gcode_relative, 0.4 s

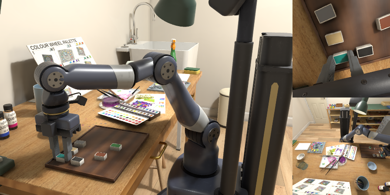R 383 462 25, -1 -1 -100, -100 1 1, 29. Base. Camera -57 970 402, 33 -89 -32, -94 -35 -1

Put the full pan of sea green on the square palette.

G91 G1 X0.4 Y-12.4 Z29.3 A-0.4 B0.2 C4.3 S20.0
